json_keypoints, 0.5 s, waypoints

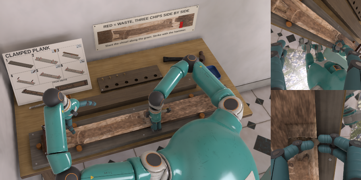R 350 -2 9, 3 -2 -100, -94 34 -4, 8, tips 0 -13 127, 12 12 129, -12 12 129. L 448 330 261, 2 -42 -91, 14 -90 42, 126, tips 0 75 145, 12 -74 147, -12 -75 147. Base. Camera -308 624 1376, 51 -39 -77, -61 -80 0
{"right": {"points": [345.5, 0.6, 129.1, 362.6, -6.3, 9.7, 336.7, 3.1, 8.7], "thumb": [0.0, -12.6, 127.0], "index": [11.5, 12.2, 128.9], "middle": [-11.5, 12.0, 128.7]}, "left": {"points": [445.3, 380.7, 369.4, 457.9, 264.6, 291.4, 437.7, 395.6, 229.9], "thumb": [0.0, 75.0, 145.5], "index": [11.5, -74.4, 147.0], "middle": [-11.5, -74.5, 146.6]}, "base": [0.0, 0.0, 0.000]}

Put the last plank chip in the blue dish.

{"right": {"points": [345.5, 0.6, 128.8, 360.4, -5.5, 9.4, 338.8, 2.3, 8.5], "thumb": [0.0, -10.4, 128.0], "index": [11.5, 10.1, 129.9], "middle": [-11.5, 10.3, 129.7]}, "left": {"points": [445.5, 380.4, 369.4, 458.0, 264.3, 291.4, 437.8, 395.3, 230.0], "thumb": [0.0, 75.7, 145.4], "index": [11.5, -74.5, 146.9], "middle": [-11.5, -75.2, 146.5]}, "base": [0.2, 0.2, 0.000]}
